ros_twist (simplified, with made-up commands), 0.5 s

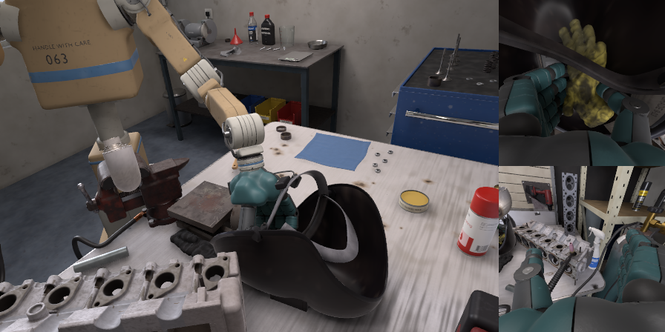R 628 -260 354, 87 48 -14, 49 -87 7, 156, tips 0 -96 181, 43 93 184, 14 93 184, -14 93 184, -43 93 184. L 725 481 121, 43 4 -90, 70 -64 30, 58, tips 0 43 181, 43 -41 184, 14 -41 184, -14 -42 184, -43 -41 184. Camera 1256 400 673, -84 10 -53, 17 98 -9

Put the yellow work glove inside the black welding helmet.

right_twist: {linear: {x: -0.001, y: 0.000, z: 0.000}, angular: {x: 0.00, y: 0.00, z: 0.00}}
right_gripper: {position: 0.156}
right_thumb: {thumb_x: 0.000, thumb_y: 0.000, thumb_z: 0.000}
right_index: {index_x: 0.000, index_y: 0.000, index_z: 0.000}
right_middle: {middle_x: 0.000, middle_y: 0.000, middle_z: 0.000}
right_ring: {ring_x: 0.000, ring_y: 0.000, ring_z: 0.000}
right_little: {little_x: 0.000, little_y: 0.000, little_z: 0.000}
left_twist: {linear: {x: 0.000, y: 0.000, z: -0.001}, angular: {x: 0.00, y: 0.00, z: 0.00}}
left_gripper: {position: 0.088}
left_thumb: {thumb_x: 0.000, thumb_y: 0.013, thumb_z: 0.000}
left_index: {index_x: 0.000, index_y: -0.008, index_z: 0.000}
left_middle: {middle_x: 0.000, middle_y: -0.008, middle_z: 0.000}
left_ring: {ring_x: 0.000, ring_y: -0.009, ring_z: 0.000}
left_little: {little_x: 0.000, little_y: -0.009, little_z: 0.000}
